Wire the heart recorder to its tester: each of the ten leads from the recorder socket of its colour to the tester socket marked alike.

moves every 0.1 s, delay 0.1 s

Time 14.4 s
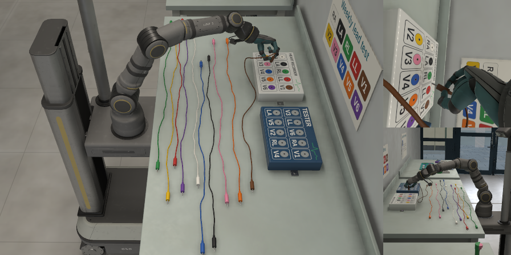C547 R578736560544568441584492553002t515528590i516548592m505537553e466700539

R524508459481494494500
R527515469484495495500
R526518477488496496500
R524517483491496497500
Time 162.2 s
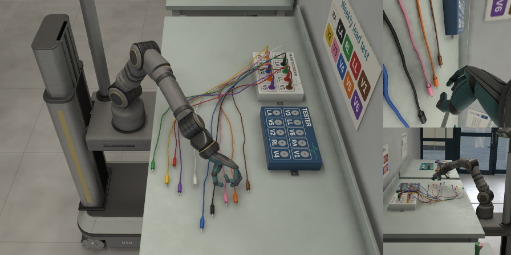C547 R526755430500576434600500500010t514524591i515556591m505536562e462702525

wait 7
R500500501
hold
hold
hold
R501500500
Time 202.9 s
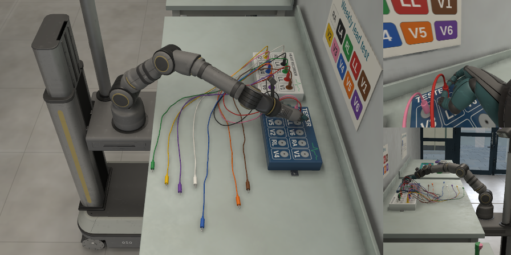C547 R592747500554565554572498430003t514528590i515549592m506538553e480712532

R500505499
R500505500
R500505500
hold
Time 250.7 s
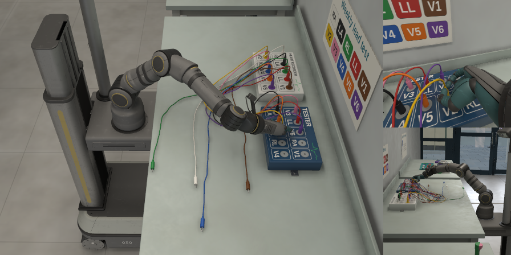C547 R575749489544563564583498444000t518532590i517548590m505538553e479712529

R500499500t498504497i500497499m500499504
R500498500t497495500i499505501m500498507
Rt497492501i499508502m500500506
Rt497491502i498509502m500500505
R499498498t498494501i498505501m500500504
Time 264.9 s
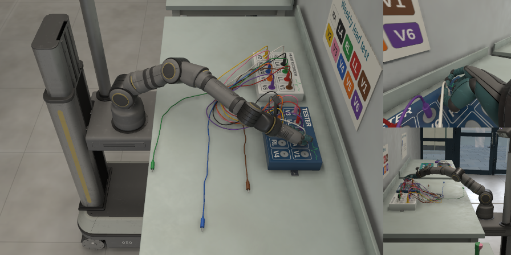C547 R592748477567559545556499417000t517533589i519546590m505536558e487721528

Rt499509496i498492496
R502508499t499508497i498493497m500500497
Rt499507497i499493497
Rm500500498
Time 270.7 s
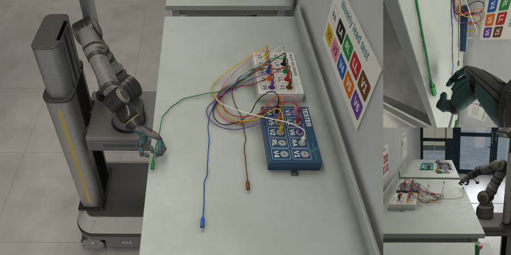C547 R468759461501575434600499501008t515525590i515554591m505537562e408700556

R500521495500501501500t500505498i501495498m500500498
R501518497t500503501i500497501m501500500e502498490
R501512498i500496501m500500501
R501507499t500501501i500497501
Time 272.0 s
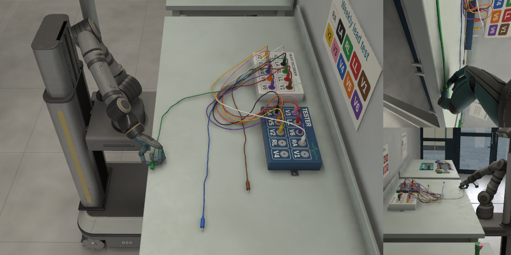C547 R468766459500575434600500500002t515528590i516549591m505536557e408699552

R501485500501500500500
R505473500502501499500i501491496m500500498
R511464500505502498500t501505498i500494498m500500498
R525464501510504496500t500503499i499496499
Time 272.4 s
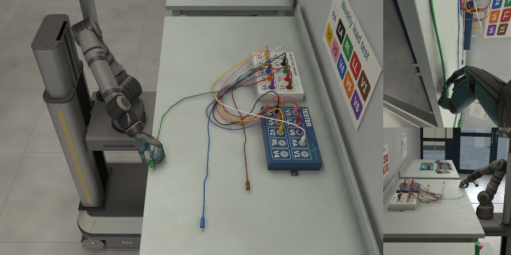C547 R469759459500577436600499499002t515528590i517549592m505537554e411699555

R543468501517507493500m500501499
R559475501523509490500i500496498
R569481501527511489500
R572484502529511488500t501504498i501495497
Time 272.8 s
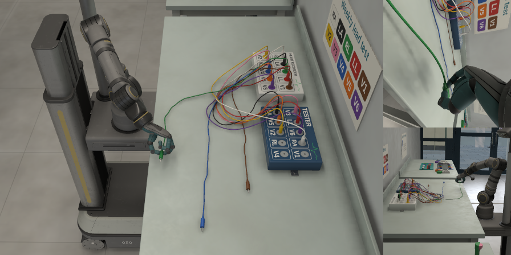C547 R484750460502589454599492490002t515528590i515549592m505537553e422695550

R572485502529511487500t501505498
R572486502529511487500t501506497i501494496m500500499
R572486502529512487500t501507497i501493496
R572487502530512487500t501508496i502492495
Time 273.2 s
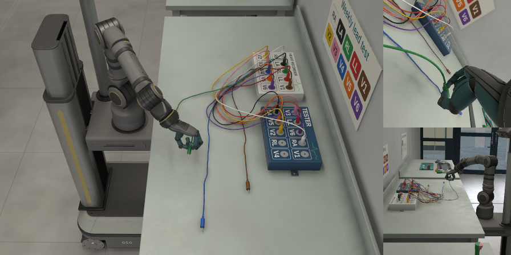C547 R504746462510598480596486475002t515528590i515549591m505537553e437693540

R572487502530512487500t501509496
R571488502529512487500i502491495
R571488502529512487500
R571488502529512487500
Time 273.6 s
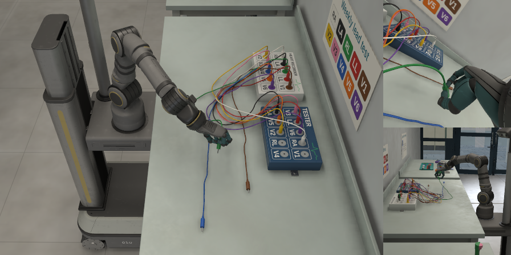C547 R528742464522597511589485458002t515528590i516549592m505537553e451697531

R571488502529512487500
R569490503529511488500
R565494504528511488500
R558501505526511489500
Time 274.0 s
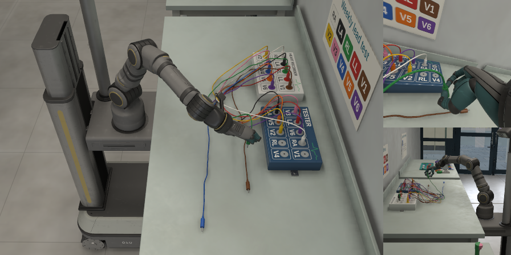C547 R551738466537585537581490442002t515528590i516549592m505537553e465704522

R548510507522510489500
R537516508518508491500
R526518509514506493500
R517516507510504495500t501506498i500493497
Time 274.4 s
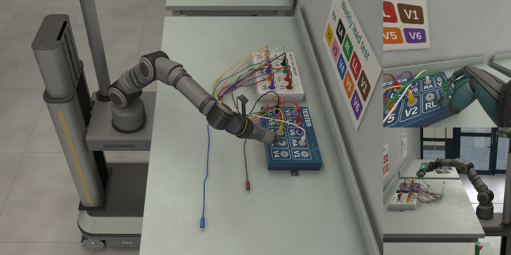C547 R568742469550568553574498432002t515528590i516549592m505537553e471710519

R511512506506503497500t501504499i500496498
R506508503504502498500
Rm500500501
hold
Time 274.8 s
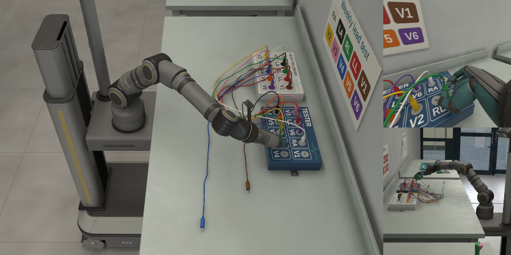C547 R570745471554563556572500430002t515528590i516549592m505537553e472711518

hold
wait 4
R506500507500500499500
R512501513500500498500
R515503517
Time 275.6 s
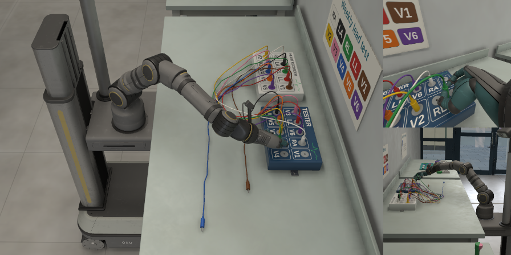C547 R571745471554563556572500430002t515528590i516549592m505537553e472711519

R514504516501500498500
R509505510
R505505505
R502505502
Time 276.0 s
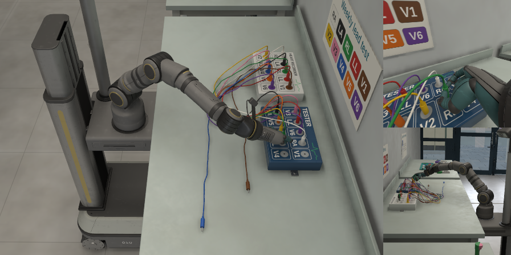C547 R575746476556561556572499430002t515528590i516549592m505537553e473711520

R501505501
R500505500
R500506500
R500505499
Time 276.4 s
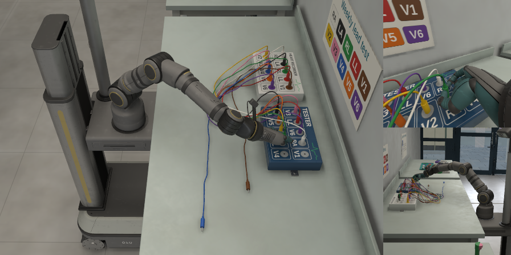C547 R576748476556561556572499430002t515528590i516549592m505537553e473711520

R500504500
R500503500
hold
Rt500505498i500495498
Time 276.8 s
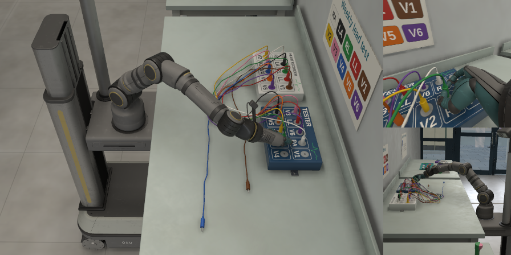C547 R576749476556561556572499430002t516528590i516549592m505537553e473711520

Rt500506497i500494497
Rt501507497i501493497m500500499
Rt501508496i502492496
Rt501509496
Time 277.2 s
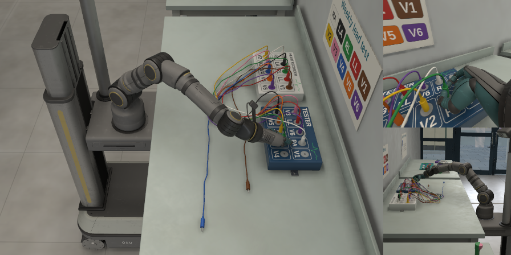C547 R576749476556561556572499430002t516528590i516549592m505537553e473711520

R500501500i501491495
R500502500t501515492i502486491m500500501
R500504500t502521487i504481486
R500506501i505480485
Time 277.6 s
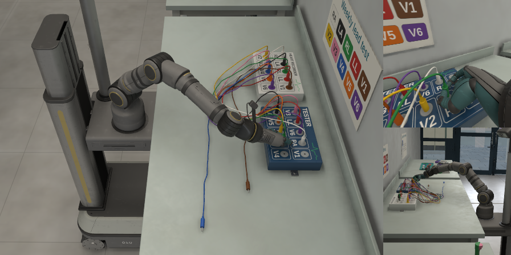C547 R575749476556561556572499430002t516528590i515549592m505537553e473711520

R501508501500500500500t502522486
R501508501m500500499
R501508501
R500504501t500512494i502488494
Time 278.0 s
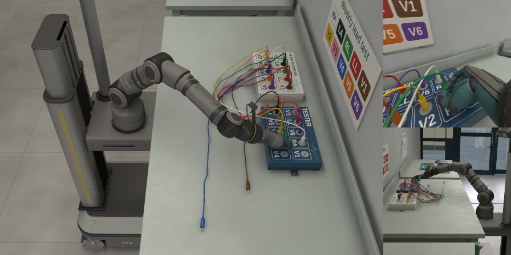C547 R576750476556561556572498430002t517529591i515549592m505537553e473711520

R500502501t499500500i500499500m500500501
R501499501t499499500i499501500m500500501
R501496500t499498500i498502500
R501493500t500497500i499502500
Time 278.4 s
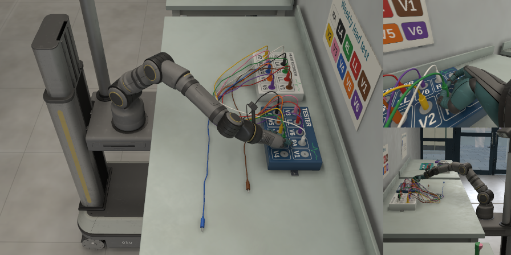C547 R576750476556561556572499430004t517527591i516550592m505537553e473711520

R500487500i499502500
R500486500t500502500i499498500
Rt498503499i500497498m500499509
Rt499509497i502492496m500499507
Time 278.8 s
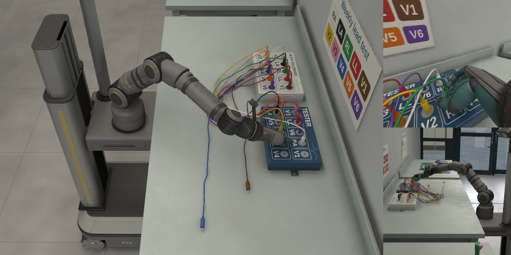C547 R576747476556561556572499430003t516527590i515550592m505537555e473711520

Rt498501499i500499499m500500507
Rt500505498i501496498m500501501
Rt500508496i501492496m500500498
Rt501507497i501493497
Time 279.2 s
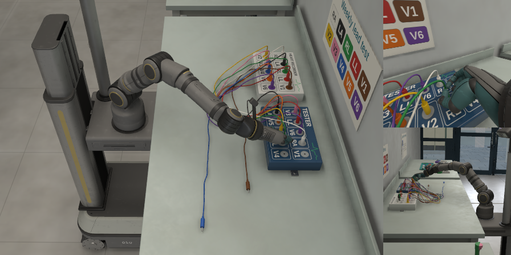C547 R576746476556561556572499430000t515531589i516547590m505537560e473711520

Rt500505498i501495498m500500497
R501501500m500500497
R501502500t501508496i502492496
R501504500m500500497
R501505501t501509496i501491496
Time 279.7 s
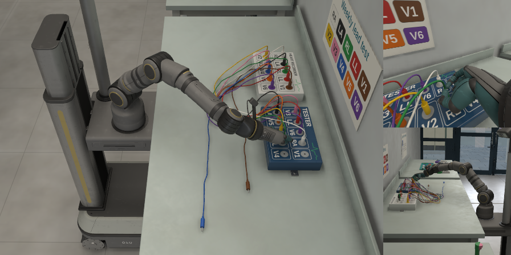C547 R576746476556561556572499430000t515531589i517546591m505537556e473711520

R501507501t500508496i499492496m500500498
R502508502t500507497i498493496m500501498
R502511502t500506498i498494497
R503513502t500505499
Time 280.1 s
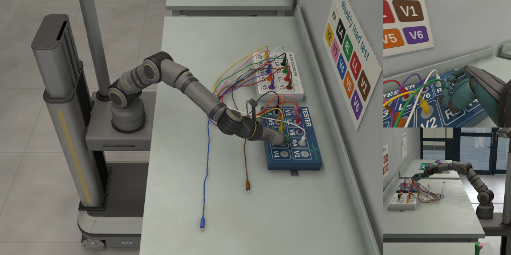C547 R575747476556561556572498430000t515531589i516546591m505537554e473711520

R503514502i501495498
R503515502t500506498i501494498
Rt499503500i500497500
R504514502m500500502
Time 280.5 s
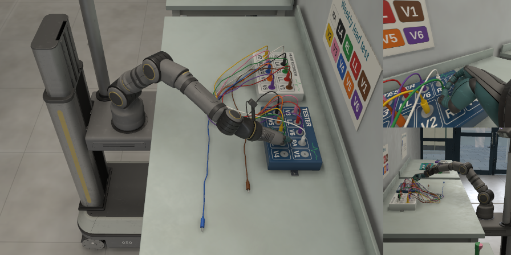C547 R575747476557561556571498430000t517530589i516545589m505538553e473711520

Rm500499503
Ri500498501m500499504
hold
Rm500500502
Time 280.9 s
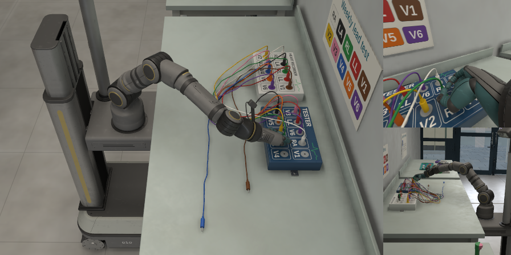C547 R575748476557561556571498430000t519531589i516545589m505537556e473711520

hold
R504512504
R504512505
R504513505
R506512505
R507512504
R507512502
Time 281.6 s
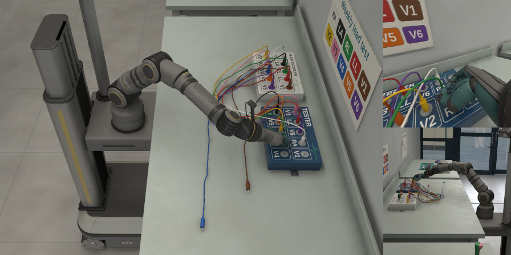C547 R575748476557561556571498430000t520531589i516544589m505537558e473711520

R506512502
R504512502
hold
R504512504m500500501
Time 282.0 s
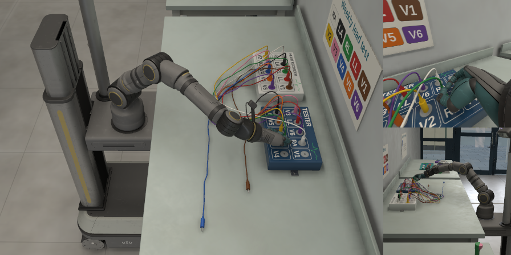C547 R575748476557561556571498430000t520531589i516544588m505537558e473711520

hold
hold
hold
R503505502t496501501i500500502
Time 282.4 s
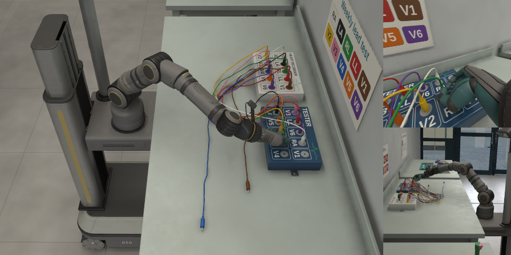C547 R575748476557561556571498430000t520531589i516544588m505536558e473711520

R501500501t495498501i499505503m500500502
R501499501t494494502i498510503
R500498500t494492502i498511503m500500502
R497497497t495491502i498510502m500500502
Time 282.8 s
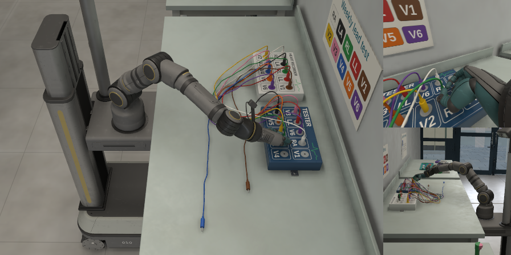C547 R575747476556561556572499430003t517529589i515551591m505536560e472711520

R493495492499500501500t495492502i499504501m500500502
R488490488499500502500t498497501
R486488486t500501500
R487489487499500502500
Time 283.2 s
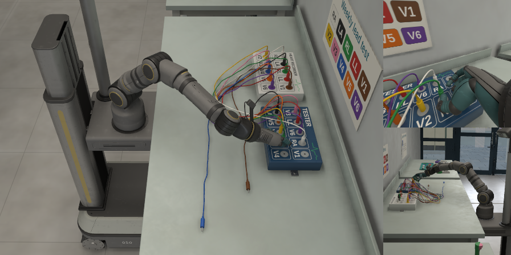C547 R571745472555562556572499430011t514523591i514556592m505536562e471710519

R490492489
R493494492
R496496495500500501500
R498498497
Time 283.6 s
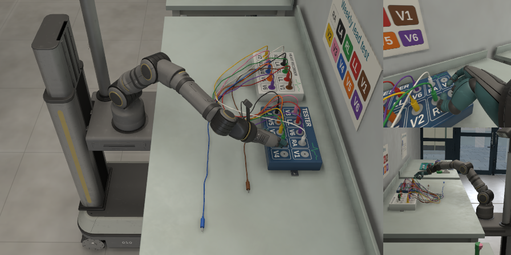C547 R569743470554563555572499430010t514524591i514556592m505536562e471710518

R499499499
hold
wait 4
R505502505
R510503509t501502500i501497500
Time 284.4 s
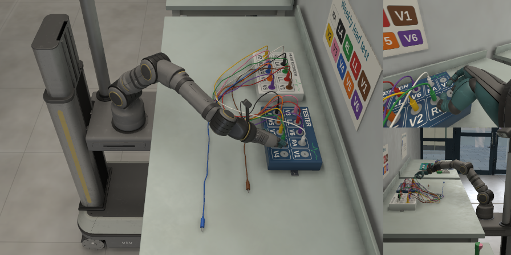C547 R569743470554563555572500430010t514524591i514556592m505536562e471710518

R514505514t501505498i501494497
R515506514t500501500i500498500
R513506513t501505498i501495498m500500499
R510506510t501510495i502490495m500500498
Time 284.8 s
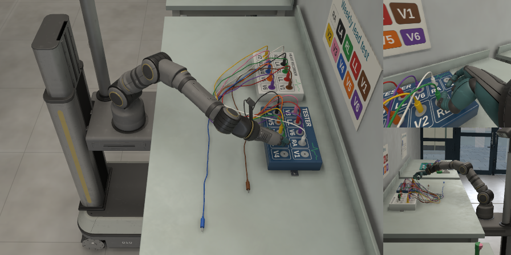C547 R573744474554564555572500430005t515527590i515552591m505536562e472710520

R508506508t500499500i500499500m500500501
R506506506t499496502i499505502m500500501
hold
R503502503t500500502i500501502
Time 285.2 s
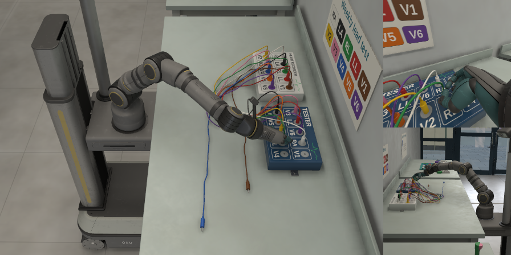C547 R575746476554564555572500430003t515528590i515551591m505536562e473711520

R501500501t501504499i501496499
Rt500502500i500498500
R500500500t500506498i500495498m500500499
Rt500500501i500501501m500500501
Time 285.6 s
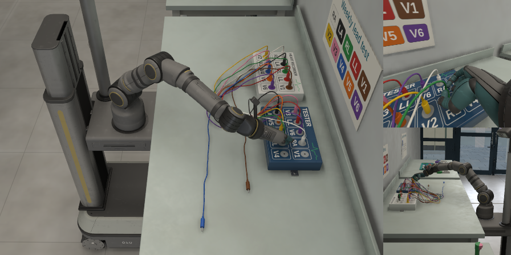C547 R576746477554564555572500430001t515529590i515549591m505536562e473711520

Ri500501501
Rt500498501m500500501
Rt500498500
Rt500499500
R500501500t500502499i500498499
R500502500t501508497i501493497m500500498
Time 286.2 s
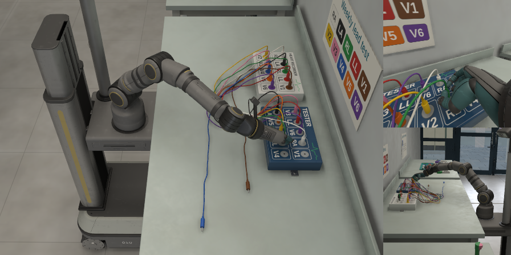C547 R576747477554564555572500430001t515529590i515550592m505536563e473711520

R501504500t500503499i500497499m500500499
R501506500t500507496i501493496m500500498
R501508500t501512494i502489494m500500497
R501511500500500500500t501512493i502489493
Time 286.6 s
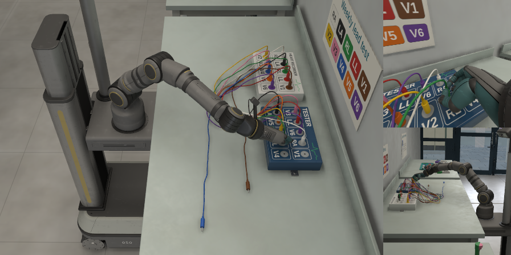C547 R576747477554563555572499430000t516532589i516547590m506536560e473711520

R501513500t501512494i502489494m500500497
R501514500t500510495m500500497
R502514500i500491495
R501514500
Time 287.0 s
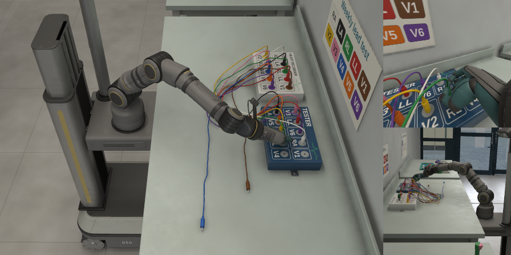C547 R576748477555563555572498430000t517534588i518546589m506536557e473711520

Rt499510495i500489495m500500497
Rt499511495
R501509497t499509496i499491496
Rt499507497i500492497m500501499
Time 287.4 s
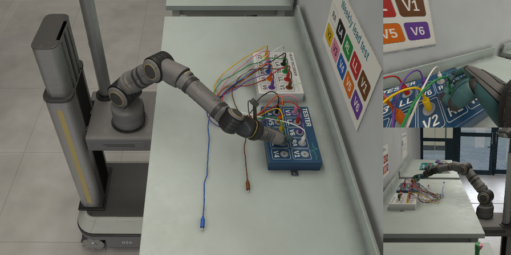C547 R576749478555563555572499431000t517536587i516544589m506536554e473711520

Rt499505499i500494498m500501499
Rt499503500i501496499
R500510497t499502500i501498500m500501499
R500505499t499499501i500501500m500500502
R501500500t498493503i499506502m500499506
R501499501t498489503i498510502m500499506
